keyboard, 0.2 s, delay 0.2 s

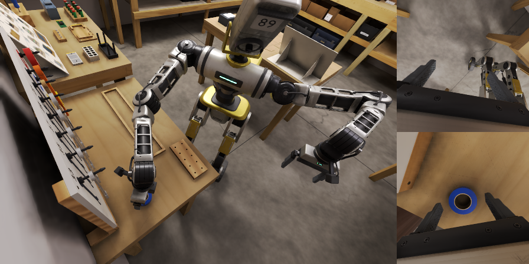R -108 715 221, -13 99 1, 10 0 100, 90. L 468 549 278, 0 100 0, -90 0 43, 110. Base. Camera 760, 12 79 60, 99 -16 0

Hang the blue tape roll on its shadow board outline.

R> d1 f12 s1 l4
